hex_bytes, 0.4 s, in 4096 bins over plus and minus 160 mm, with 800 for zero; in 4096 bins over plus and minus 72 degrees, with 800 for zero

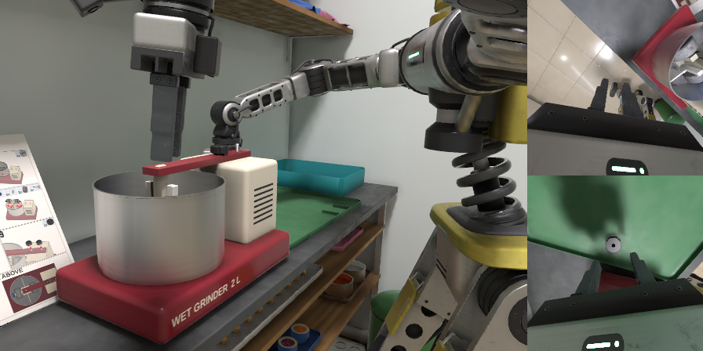R -87 259 992, 1 100 0, 100 -1 -1, 53. L -99 57 421, -10 100 0, 3 0 100, 25. Base. Camera 348, 0 20 98, 100 -3 0

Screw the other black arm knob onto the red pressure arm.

80280392280D8087F6853800800800800800800C64800800800
